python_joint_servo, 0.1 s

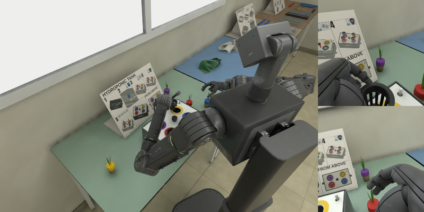R joints 32 72 -56 133 30 -31 103, 444 -140 202, 11 76 -65, 99 -14 0, 54, tips 12 6 105, 20 72 105, 5 72 105, -8 34 56, -18 33 50. L joints 16 31 -28 126 32 -68 64, 478 68 182, 6 -63 -77, -100 -9 0, 34, tips 13 -9 104, 13 -73 105, 5 -37 53, -8 -36 47, -18 -35 43. Torso joints 829. Base. Camera -264 518 947, 66 -32 -68, -44 -90 0
right.servo_j([0.562, 1.257, -0.980, 2.318, 0.519, -0.548, 1.794])
right.gripper.move(0.054)
right.move_thumb(0.012, 0.006, 0.105)
right.move_index(0.020, 0.072, 0.105)
right.move_middle(0.005, 0.072, 0.105)
right.move_ring(-0.008, 0.034, 0.056)
right.move_little(-0.018, 0.033, 0.050)
left.servo_j([0.284, 0.546, -0.486, 2.191, 0.551, -1.187, 1.120])
left.gripper.move(0.034)
left.move_thumb(0.013, -0.009, 0.104)
left.move_index(0.013, -0.073, 0.105)
left.move_middle(0.005, -0.037, 0.053)
left.move_ring(-0.008, -0.036, 0.047)
left.move_little(-0.018, -0.035, 0.043)
torso.move(0.829)
base.move(0.000, 0.000, 0.000)

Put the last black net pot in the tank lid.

right.move_thumb(0.013, 0.006, 0.105)
right.move_index(0.020, 0.072, 0.106)
left.servo_j([0.283, 0.472, -0.551, 2.163, 0.458, -1.182, 1.138])
left.gripper.move(0.019)
left.move_thumb(0.014, -0.022, 0.103)
left.move_index(0.014, -0.059, 0.105)
left.move_ring(-0.008, -0.035, 0.048)
